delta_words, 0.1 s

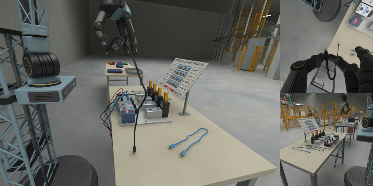R -115 -11 529, -11 97 -22, 81 22 55, 6, tips 0 -16 175, 30 95 177, 0 13 177, -30 95 176. Base. Camera 1309, 2 32 95, 100 -5 0

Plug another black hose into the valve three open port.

R left 19 up 3 away 24 tipnear 5 cw 16 tipright 2 close 6t500530484i500500500m500454470r500500500 B500500500
